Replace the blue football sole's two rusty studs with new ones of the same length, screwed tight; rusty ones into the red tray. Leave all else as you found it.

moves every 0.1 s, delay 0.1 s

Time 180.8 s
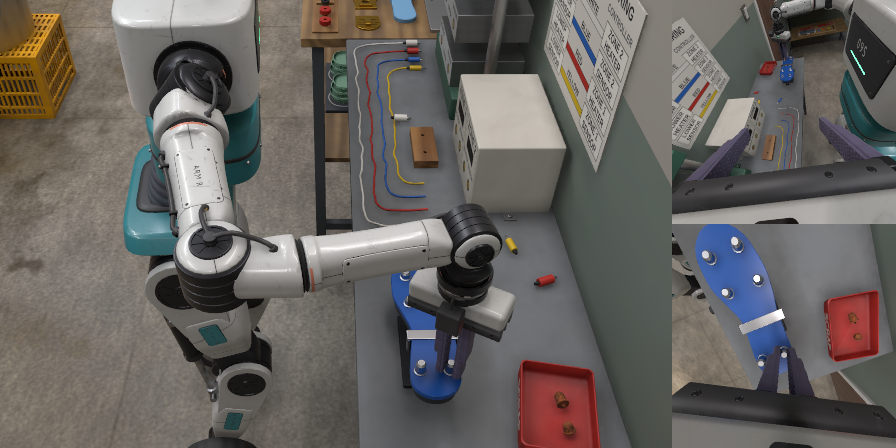C543 R542718403502600500585499447014e467652391 L508651574524566429403512478128e462665659

R500500500501555501500
R500500500501555500500
R500500500501555500500
R500500500501556500500
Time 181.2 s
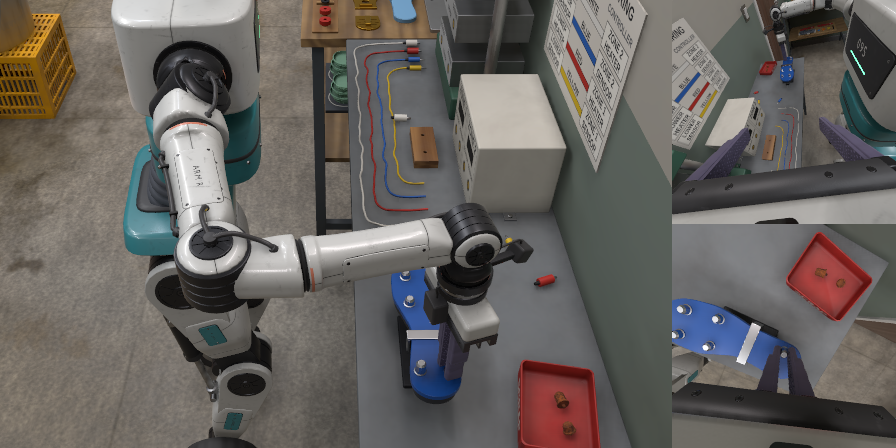C543 R542718403502600500520500402014e467652391 L507651574524566429403512478128e462665659

R500500499501556500500
R500500499501556500500
R500500499501556500500
R500500498501556500500
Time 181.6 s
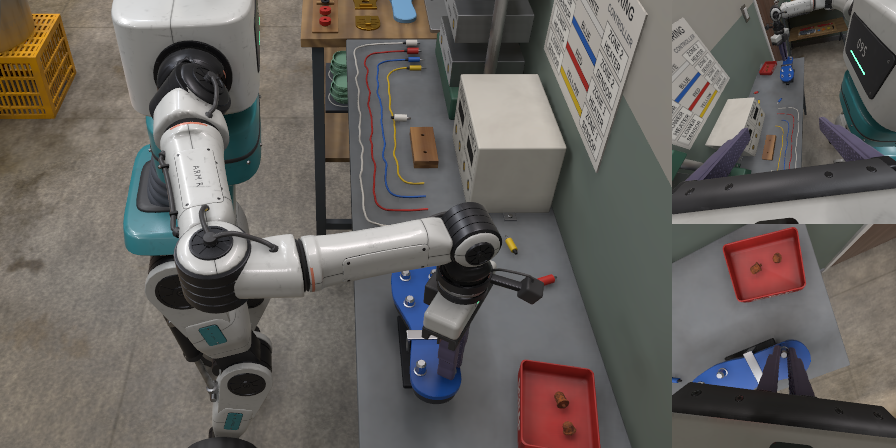C543 R542718403502600500440501420014e467653391 L508651574524566429403512478128e462665659

R500500498501556500500
R499500498501556500500
R499500499501557500500
R499500499502557501500
